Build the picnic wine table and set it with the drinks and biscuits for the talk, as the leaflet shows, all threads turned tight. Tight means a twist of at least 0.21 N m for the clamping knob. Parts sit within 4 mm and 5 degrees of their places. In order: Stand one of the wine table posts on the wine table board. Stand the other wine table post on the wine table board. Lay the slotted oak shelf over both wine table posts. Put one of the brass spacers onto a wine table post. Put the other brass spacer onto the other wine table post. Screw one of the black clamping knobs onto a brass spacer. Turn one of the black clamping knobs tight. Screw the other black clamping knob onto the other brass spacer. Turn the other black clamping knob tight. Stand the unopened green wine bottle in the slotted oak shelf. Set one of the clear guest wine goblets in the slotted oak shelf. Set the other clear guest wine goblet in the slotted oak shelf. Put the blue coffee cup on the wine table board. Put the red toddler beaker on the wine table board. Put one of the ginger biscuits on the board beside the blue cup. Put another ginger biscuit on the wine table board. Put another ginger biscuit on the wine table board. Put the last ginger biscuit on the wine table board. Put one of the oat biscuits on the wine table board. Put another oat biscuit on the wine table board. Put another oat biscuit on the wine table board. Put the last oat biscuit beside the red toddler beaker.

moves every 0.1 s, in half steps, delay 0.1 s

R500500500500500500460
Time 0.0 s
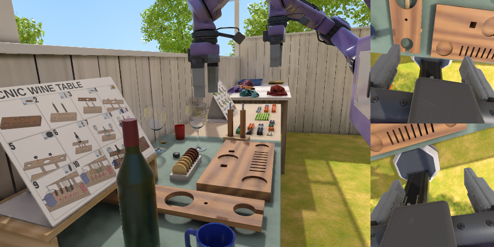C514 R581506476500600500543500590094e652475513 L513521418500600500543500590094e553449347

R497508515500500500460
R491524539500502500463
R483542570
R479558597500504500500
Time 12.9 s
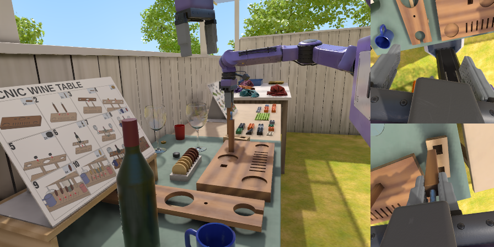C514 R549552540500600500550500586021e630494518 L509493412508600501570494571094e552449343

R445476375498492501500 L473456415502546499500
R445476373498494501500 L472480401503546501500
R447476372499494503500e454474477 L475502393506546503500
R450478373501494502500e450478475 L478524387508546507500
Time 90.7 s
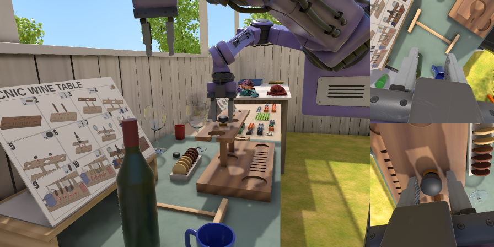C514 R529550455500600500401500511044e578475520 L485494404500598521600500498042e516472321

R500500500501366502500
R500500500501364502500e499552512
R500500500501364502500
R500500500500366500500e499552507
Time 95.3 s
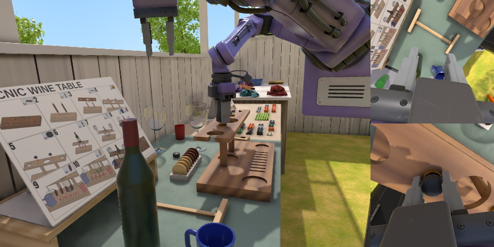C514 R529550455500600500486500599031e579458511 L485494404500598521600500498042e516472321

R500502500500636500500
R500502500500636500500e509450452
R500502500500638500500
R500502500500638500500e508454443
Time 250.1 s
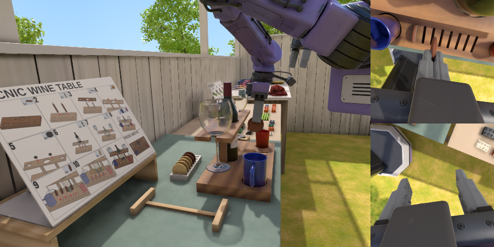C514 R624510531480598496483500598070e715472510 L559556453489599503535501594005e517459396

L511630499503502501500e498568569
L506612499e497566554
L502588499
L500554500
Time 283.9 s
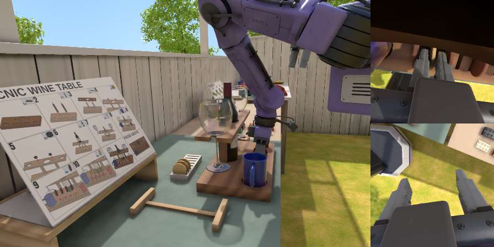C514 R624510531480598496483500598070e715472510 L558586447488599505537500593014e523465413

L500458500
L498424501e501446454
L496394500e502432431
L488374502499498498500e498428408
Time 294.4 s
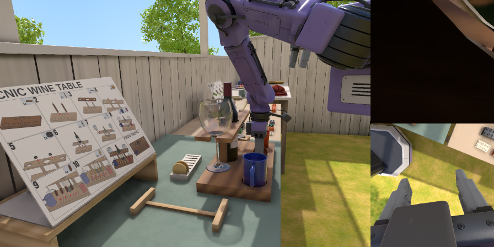C514 R624510531480598496483500598070e715472510 L562584459500600499537501593014e528464419

L494400497e490442439
L485382490502498499500e483440418
L475374486e478444400
L460376481503498496500e475452386
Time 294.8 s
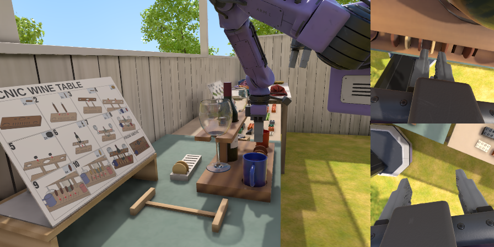C514 R624510531480598496483501598070e715472510 L560565458500600501536500593014e526453406

L446382475502498495500e475464377
L432390471502496492500e472480372
L418400469501496493500e473496374
L404418477501496493500
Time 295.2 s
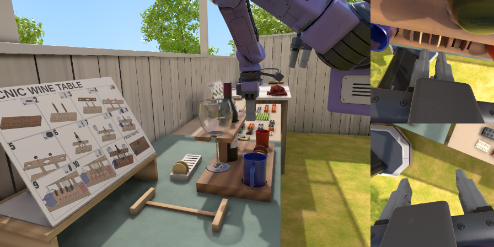C514 R624510531480598496483500598070e715472510 L552548454503600502535497594014e523449390

L390438489499496494500
L380468510498496492500
L375494526495496491500e476536497
L375524533494498492500e474542523
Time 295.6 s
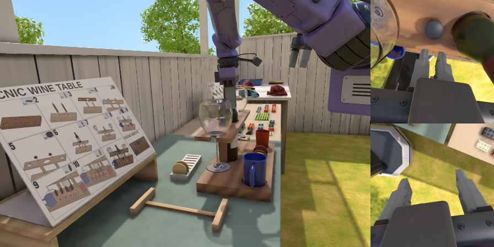C514 R624510531480598496483500598070e715472510 L534538453507600503532495594014e519451375

L377544529494498494500e474548537
L382564520494498494500e475552538
L388576508495498496500e476554536
L394588498495498496500e475560534
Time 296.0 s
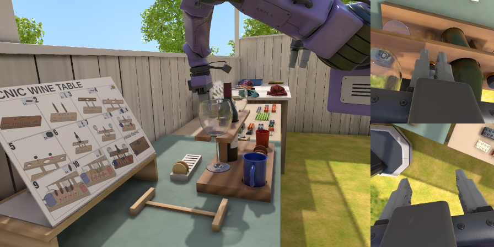C514 R624510531480598496483500598070e715472510 L514545458513599499531497595014e514459379

L402594491495498496500e479560532
L412604488495498496500e480566535
L421610488496500497500e484570534
L441604491497500499500e487566532
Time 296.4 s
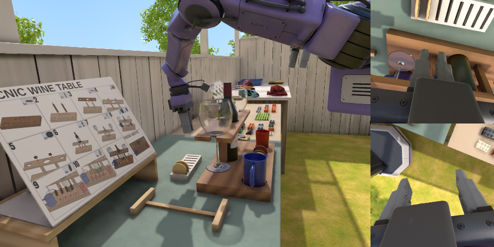C514 R624510531480598496483500598070e715472510 L496563456516599496530499595014e510472386

L462588493
L482560496
L492532498
L497512499
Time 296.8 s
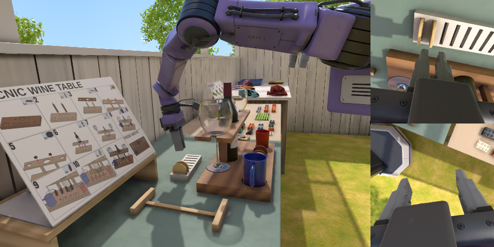C514 R624510531480598496483500598070e715472510 L491574455517598495530499595014e509478390

hold
hold
hold
L502524499497500499500
L501546497
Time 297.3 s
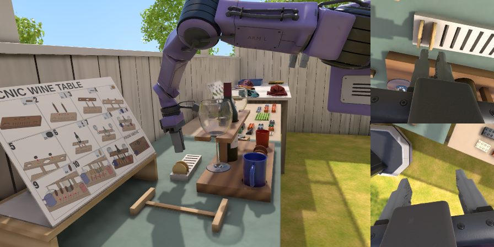C514 R624510531480598496483500598070e715472510 L491575455516599495530499595014e509479390

L501562497
L500560500
L500550500
L500538500
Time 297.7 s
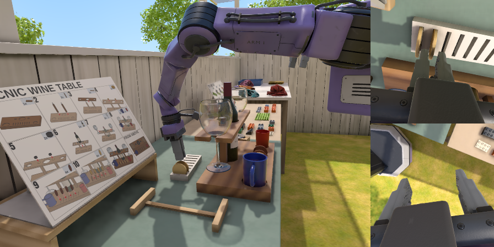C514 R624510531480598496483500598070e715472510 L491585455517598494530501595014e509484394

hold
L500508500
hold
hold
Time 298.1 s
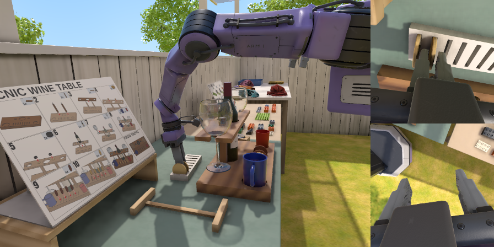C514 R624510531480598496483500598070e715472510 L491588455517598494530500595014e509486395

L499500498500500500497
hold
L500500500500500500497
hold
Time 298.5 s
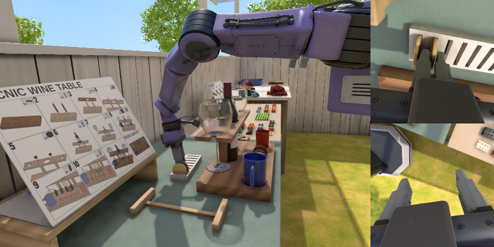C514 R624510531480598496483500598070e715472510 L491588455517598494530500595006e509486395

L500500500500500500497
hold
hold
hold
L500488500
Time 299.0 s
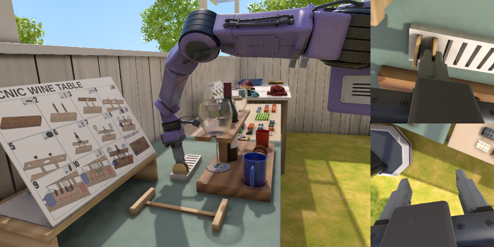C514 R624510531480598496483500598070e715472510 L491588455517598494530500595004e509486395

L500466500500500500507e498484488
L503436501e498466476
L508408502501500502500e499450469
L518388504e503436464
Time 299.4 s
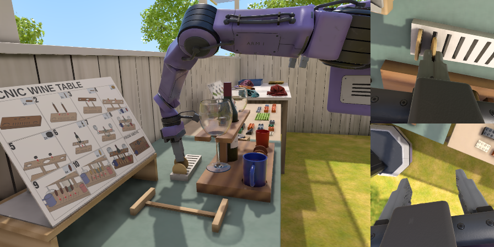C514 R624510531480598496483500598070e715472510 L491582455516598494530500595004e509483393

L528374505500500504500e508428464
L538370507500500504500e513426461
L545368508501502506500e517426464
L554372507502502508500e521428466
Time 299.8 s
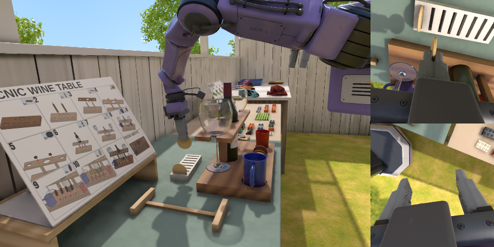C514 R624510531480598496483500598070e715472510 L496561456514599495530500595004e510472387

L561374508502502508500e524430469
L574384506502502508500e528434471
L589396505502502508500e531436474
L606416500502502508500e533440478
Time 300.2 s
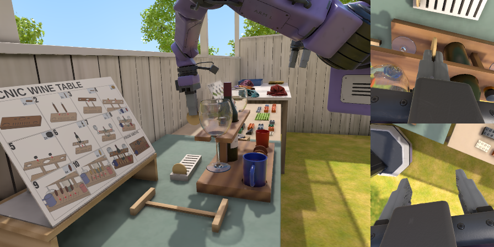C514 R624510531480598496483501598070e715472510 L508539457508600497532500595004e515457380

L620438495502502508500e532444483
L631464491502502508500e532450492
L637486488501502506500e531456504
L638508490501502506500e533460519
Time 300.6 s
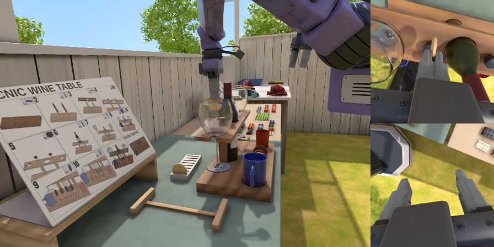C514 R624510531480598496483500598070e715472510 L529531456502600499533500595004e520449378

L636524495501502506500e533464537
L628544506502502508500e535468561
L620562517504502507500e537478587
L603582531505504509500e541490607
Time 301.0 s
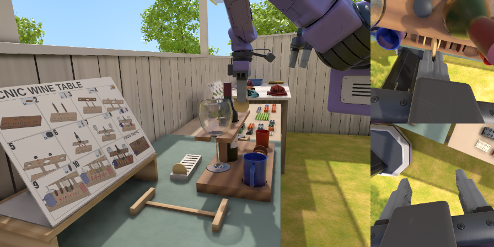C514 R624510531480598496483500598070e715472510 L550536457497600499533502594004e527443387

L585598545506504508500e543506622
L566612551506504508500e545524630
L553620556506502508500e547538629
L541626551506502506500e547550622
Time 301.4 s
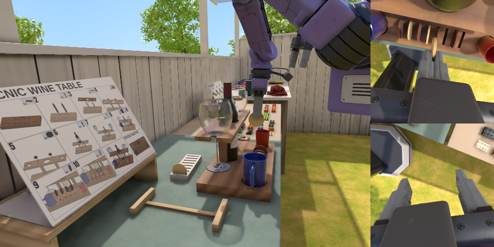C514 R624510531480598496483500598070e715472510 L562554465491600502535501594004e534445408

L532630542506502506500e544562612
L522622529e536564592
L516604517e526558570
L508574507
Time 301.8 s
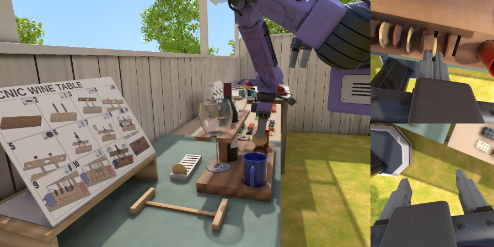C514 R624510531480598496483500598070e715472510 L567574470489599504536501593004e540455424

hold
L503516501
hold
hold
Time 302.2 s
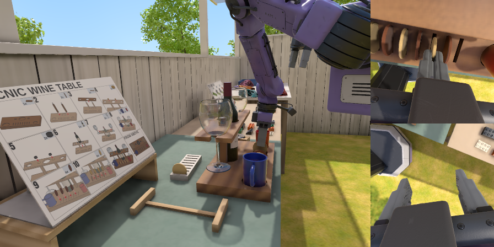C514 R624510531480598496483500598070e715472510 L567579471489599504536500593004e541458427

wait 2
L500504500
L498510501
L498514501
L498514501
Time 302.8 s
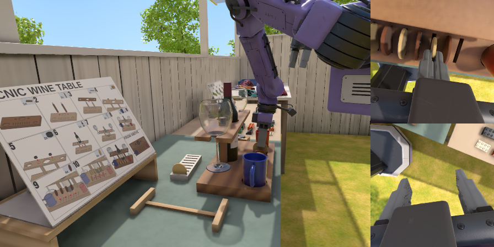C514 R624510531480598496483500598070e715472510 L567580471489599504536500593004e542459428

L500514500
L500514500
L500514500
L500514500
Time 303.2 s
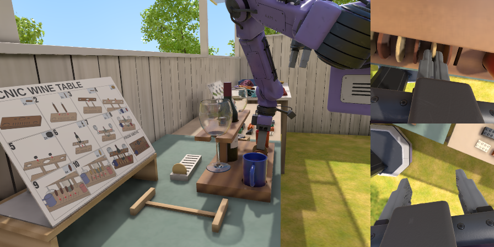C514 R624510531480598496483500598070e715472510 L567582471489599504536500593004e542460429

L500514500
L500514500
L500512500
L500508500
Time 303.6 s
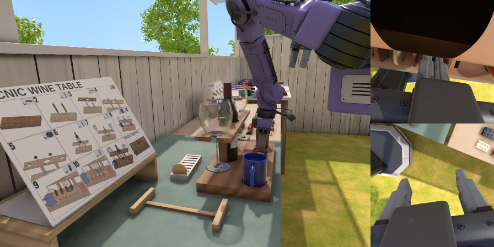C514 R624510531480598496483500598070e715472510 L567585471489599504536500593004e543462430

hold
hold
hold
L500500500498502501510
L500500500498500501509
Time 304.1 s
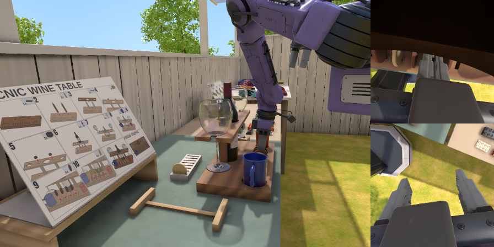C514 R624510531480598496483500598070e715472510 L567585471489599504536500593004e543462431

L500500500500500500500
hold
L499488498e493494490
L499464498e490480481
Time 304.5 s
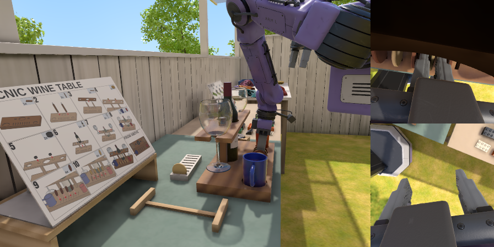C514 R624510531480598496483500598070e715472510 L567585471489599504536500593013e543462430

L496434497e483460464
L492406493e479442448
L483390484e471434429
L471382475499500498500e464434411
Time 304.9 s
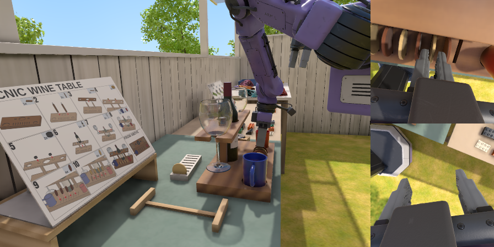C514 R624510531480598496483500598070e715472510 L567577471489599505536500593013e541457426

L458384464500500496500e456440392
L447390451500498496500e451450379
L435400442499498494500
L426408438499498494500
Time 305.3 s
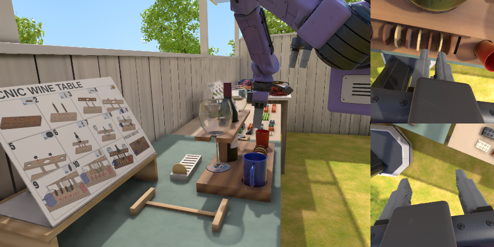C514 R624510531480598496483501598070e715472510 L559555464491599505536498593013e532444403

L416418441498498492500
L407426445497496490500e454508368
L397444460496496488500e457526389
L386462482495494487500e458538422
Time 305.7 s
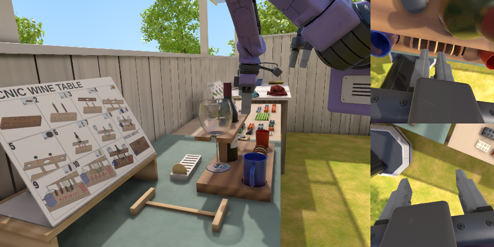C514 R624510531480598496483500598070e715472510 L547542456495600505535497594013e526443386

L381488502493496488500e462544463
L378512518492494486500
L377534520492496486500
L378548513492496486500
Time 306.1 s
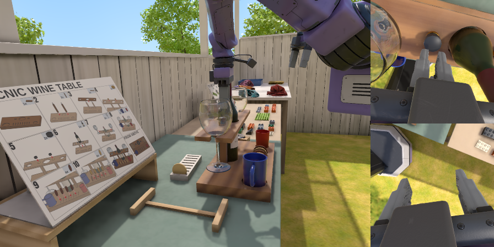C514 R624510531480598496483500598070e715472510 L528538454503600502532497595013e519450376

L381560498493498488500
L386568486493500490500e469562514
L392576476494500492500
L401586471494500494500
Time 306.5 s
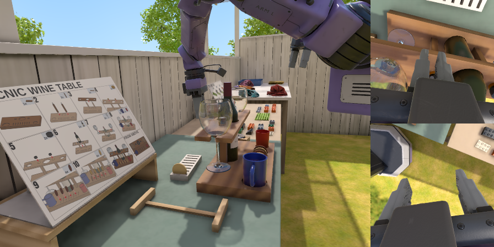C514 R624510531480598496483500598070e715472510 L509547455511599498530499595013e514459380

L412596472496500493500
L429608477497500495500
L448604483
L468592490e489554522
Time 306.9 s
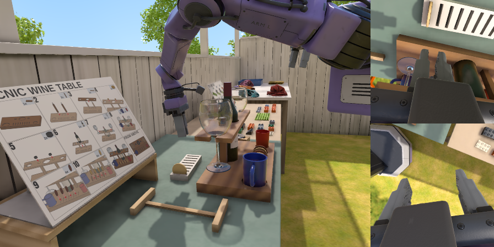C514 R624510531480598496483500598070e715472510 L493562451516599495530500595013e510470383

L484566495
L495538498
hold
L500504500500500500500
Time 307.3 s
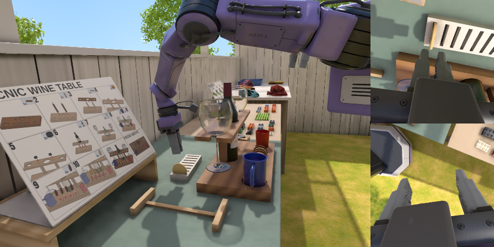C514 R624510531480598496483500598070e715472510 L489575450516599495531500595013e509477386

L500500500
hold
L500502500
L502522499
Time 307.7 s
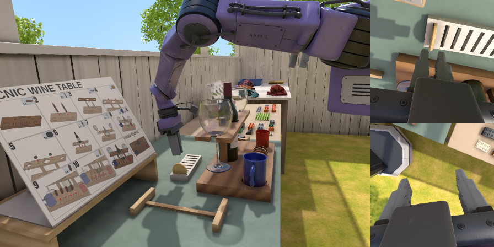C514 R624510531480598496483500598070e715472510 L489575450516598494531500595013e509478387

L504544498
L504558498
L502558499
L500548500
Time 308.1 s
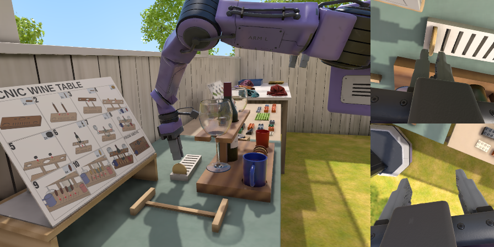C514 R624510531480598496483500598070e715472510 L490581449516598494531500595013e508480388

L500536500
L500522500
hold
hold
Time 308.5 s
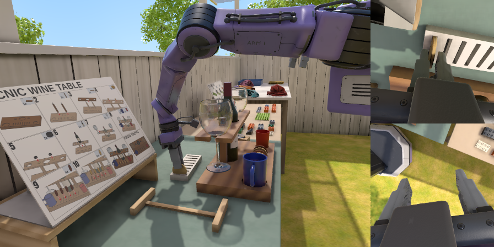C514 R624510531480598496483500598070e715472510 L490588449517598494531500595013e508484391

hold
L500498500500500500497
hold
hold
L499500498500500500497
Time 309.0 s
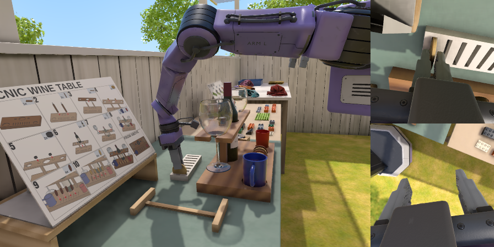C514 R624510531480598496483500598070e715472510 L490588450516598494531500595010e508484391

hold
L500500500500500500497
hold
hold
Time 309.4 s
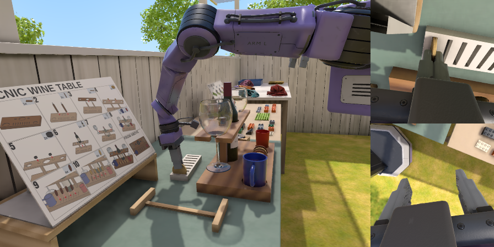C514 R624510531480598496483500598070e715472510 L489588449516598494531500595004e508484391

L500500500500500500507
hold
L500496500
L500478500
